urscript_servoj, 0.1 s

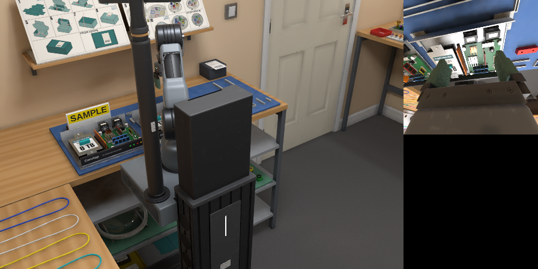R joints 25 33 85 0 62 -24, 526 -214 1029, 0 0 -100, -2 -100 0, 90. Torso joints 536. Base. Camera -1031 608 1810, 72 -46 -52, -55 -83 -2
servoj([0.4289, 0.5712, 1.4918, -0.0054, 1.0784, -0.4106])
rq_move(10)
set_torso([0.536])
set_base([0.000, 0.000, 0.0000])

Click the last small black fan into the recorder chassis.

servoj([0.4282, 0.5651, 1.4834, -0.0053, 1.0942, -0.4097])
rq_move(1)
